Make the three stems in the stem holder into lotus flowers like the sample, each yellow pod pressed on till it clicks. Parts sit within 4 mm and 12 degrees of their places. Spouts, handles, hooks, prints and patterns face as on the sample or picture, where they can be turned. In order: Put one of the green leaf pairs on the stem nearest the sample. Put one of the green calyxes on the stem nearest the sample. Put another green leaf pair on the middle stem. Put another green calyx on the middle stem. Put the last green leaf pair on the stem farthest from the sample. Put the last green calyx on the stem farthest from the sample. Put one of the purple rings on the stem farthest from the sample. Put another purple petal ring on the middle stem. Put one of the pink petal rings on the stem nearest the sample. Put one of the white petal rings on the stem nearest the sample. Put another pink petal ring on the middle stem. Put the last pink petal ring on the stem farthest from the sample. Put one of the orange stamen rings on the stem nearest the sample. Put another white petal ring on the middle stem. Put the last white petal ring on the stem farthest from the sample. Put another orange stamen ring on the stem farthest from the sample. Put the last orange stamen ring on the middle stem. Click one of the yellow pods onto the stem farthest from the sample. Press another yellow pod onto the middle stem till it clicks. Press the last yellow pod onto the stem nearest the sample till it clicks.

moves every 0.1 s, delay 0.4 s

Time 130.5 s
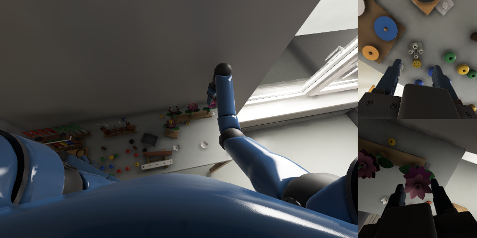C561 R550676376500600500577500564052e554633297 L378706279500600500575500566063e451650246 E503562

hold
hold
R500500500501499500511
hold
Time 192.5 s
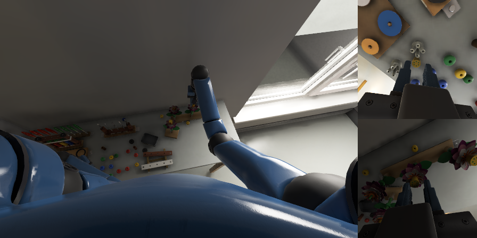C562 R524672367500600501600500498026e544635292 L379706279500600500564500577027e452650246 E503562

R526522468
R523521472 L500500500500500500500
R517516478
R512510485
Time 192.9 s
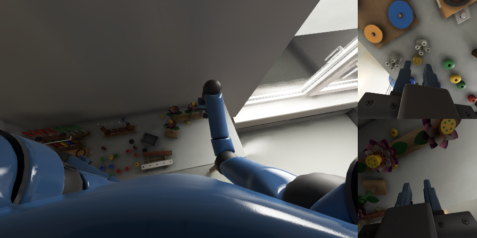C561 R537678351499600502600501498026e550644275 L379706278500600500548500588027e452650246 E503562

R506505493
hold
hold
hold
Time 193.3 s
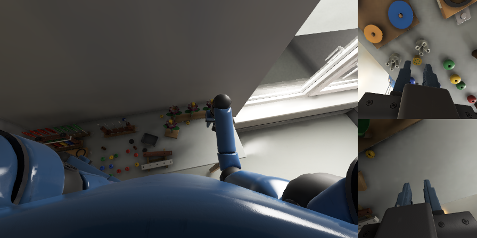C561 R548687339499600500600501498026e555648262 L379706278500600500548500588027e452650246 E503562

hold
L500509499
L499517499
L499516500
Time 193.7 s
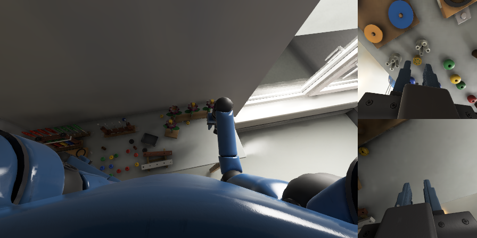C561 R549688337499600500600501498026e555649260 L379706278500600500548500588027e452650246 E503562

L500510500
L500504500
hold
L500500500
